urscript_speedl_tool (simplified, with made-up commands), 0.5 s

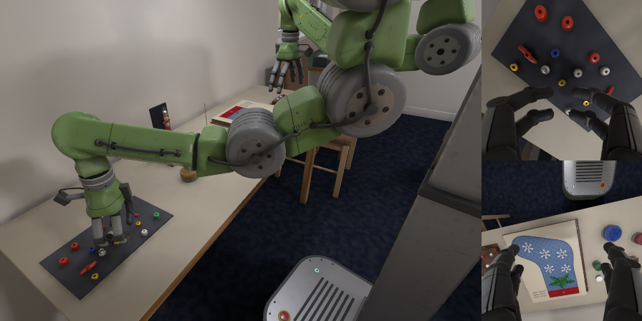R 167 288 947, 0 100 0, -67 0 -74, 126, tips 18 -74 147, 18 74 147, -18 74 147, -18 -74 147. L -287 455 392, 0 100 0, -19 0 98, 22, tips 18 19 131, 18 -19 130, -18 -19 130, -18 19 130. Base. Camera 495, -1 55 83, 100 2 0

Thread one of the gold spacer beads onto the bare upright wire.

right: speedl(in_tool([0.000, 0.000, 0.000, 0.00, 0.00, 0.00]), a=5)
right: rq_move(0)
right: set_thumb([0.000, 0.000, 0.000])
right: set_index([0.000, 0.000, 0.000])
right: set_middle([0.000, 0.000, 0.000])
right: set_ring([0.000, 0.000, 0.000])
left: speedl(in_tool([0.000, 0.000, 0.044, 0.00, 0.00, 0.00]), a=5)
left: rq_move(210)
left: set_thumb([0.000, 0.000, 0.000])
left: set_index([0.000, 0.000, 0.000])
left: set_middle([0.000, 0.000, 0.000])
left: set_ring([0.000, 0.000, 0.000])
set_base([0.000, 0.000, 0.000])
